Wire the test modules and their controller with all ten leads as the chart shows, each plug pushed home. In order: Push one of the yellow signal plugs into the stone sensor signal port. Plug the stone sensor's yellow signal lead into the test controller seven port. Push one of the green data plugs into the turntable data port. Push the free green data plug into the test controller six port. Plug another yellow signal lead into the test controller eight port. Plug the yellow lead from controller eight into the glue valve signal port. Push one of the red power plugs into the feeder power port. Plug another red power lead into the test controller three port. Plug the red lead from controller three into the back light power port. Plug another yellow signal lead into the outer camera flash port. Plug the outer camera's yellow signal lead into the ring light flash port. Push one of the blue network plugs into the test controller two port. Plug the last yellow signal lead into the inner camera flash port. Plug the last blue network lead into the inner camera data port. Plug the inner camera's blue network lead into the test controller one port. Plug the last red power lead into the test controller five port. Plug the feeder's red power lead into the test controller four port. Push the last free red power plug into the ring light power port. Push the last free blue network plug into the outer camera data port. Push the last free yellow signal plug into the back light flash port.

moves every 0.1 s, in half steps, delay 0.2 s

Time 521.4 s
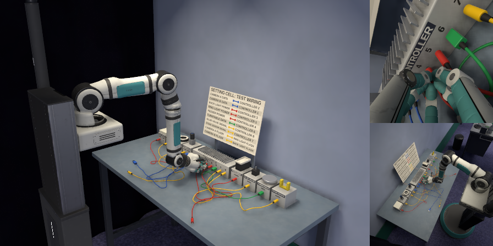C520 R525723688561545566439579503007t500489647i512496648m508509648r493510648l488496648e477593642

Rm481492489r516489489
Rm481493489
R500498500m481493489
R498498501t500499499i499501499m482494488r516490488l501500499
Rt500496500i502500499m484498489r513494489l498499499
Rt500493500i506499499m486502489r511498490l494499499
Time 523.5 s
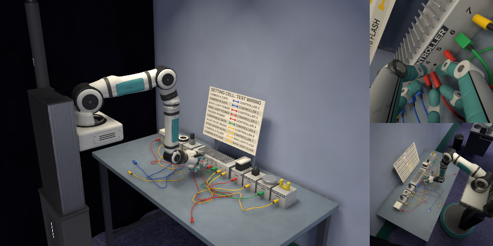C520 R522717686561545565446584493031t500477647i523493647m509523646r491521646l478493647e476587641

R498502501481486479500m504497500r495499501
R501502502490492488500
Rm503499500r497501500
hold
Rm501500500
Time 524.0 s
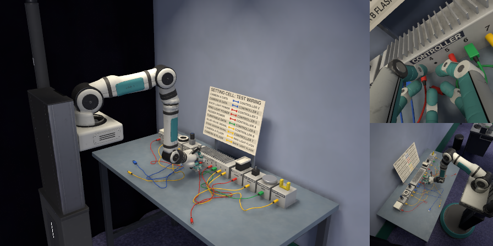C520 R521717686561545565469589467029t500477647i523493647m512519647r488518647l478493647e476587642

hold
hold
R501498496
hold
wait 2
R475482480t500504500i496501500m498497500r502497500l503501500
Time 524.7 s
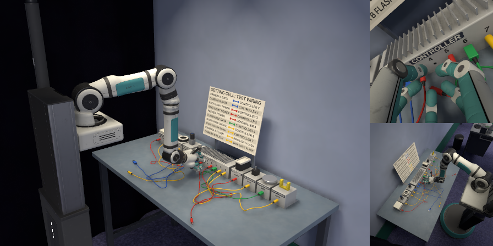C520 R521717686561545565469589467031t500477647i523493647m514519647r486519646l478493647e476587641

R455468461t500505500i495502500m497496500r503496500l505502500
R455466461
R469476474t500504498i495502497m497496498r502496498l505502498
R483488486t500501500i499500500m499499500r501499500l501500500
hold
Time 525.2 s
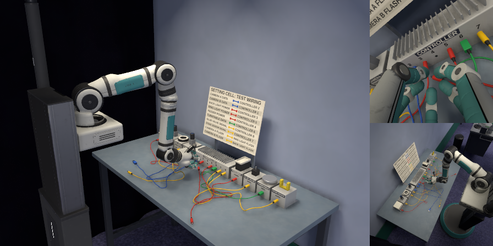C520 R514711680561545565469589467022t500481647i518494647m511516647r489516646l482494647e476582639

hold
hold
R507508510494492508500t500502500i498501500m499499500r501499500l502501500
R516518520488484516500t500504500i496501500m498496500r502496500l504501500
R522520525485480519500t500504498i494502497m497496498r503496498l505502498
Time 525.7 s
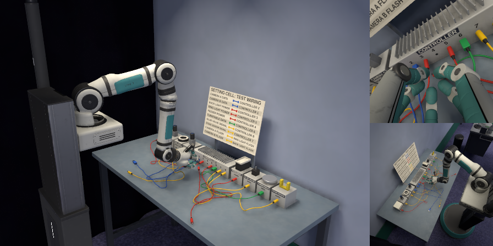C520 R512711679560546565469589466021t500482647i518494647m511515647r489515647l482494647e476581638

R520520523485480519500t500502500i498501500m499499500r500499500l501500500
R520520523485480519500t500501499i498501499m499499499r500499499l501500499
R519522521485482519500t500504498i495502497m497495497r503496497l505502497
R520528519491488511500t500500501i500500501m500500501r500500501l500500501
R517534516t500500501i499500500m500499500r501500500l501500500
